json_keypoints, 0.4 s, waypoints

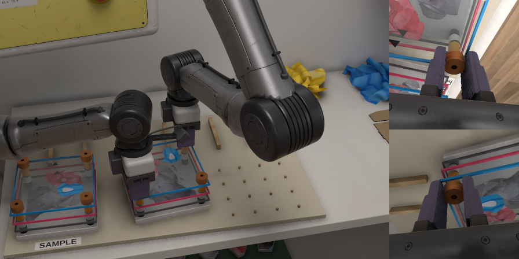R 96 -243 904, 0 0 -100, -99 13 0, 22. L -29 -105 904, 0 0 -100, -100 2 0, 22. Base. Camera -801 46 1628, 76 -26 -60, -33 -94 0
{"right": {"points": [96.0, -243.8, 1023.9, 116.9, -246.1, 903.8, 74.7, -240.8, 903.9]}, "left": {"points": [-29.0, -105.0, 1024.3, -50.6, -104.2, 904.4, -8.2, -104.9, 904.2]}, "base": [0.0, 0.0, 0.000]}

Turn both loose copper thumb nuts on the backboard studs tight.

{"right": {"points": [95.8, -243.6, 1024.3, 117.9, -227.0, 904.4, 74.1, -259.5, 904.2]}, "left": {"points": [-29.0, -106.0, 1024.2, -38.0, -91.2, 904.3, -20.6, -119.9, 904.2]}, "base": [-0.1, 0.0, 0.000]}
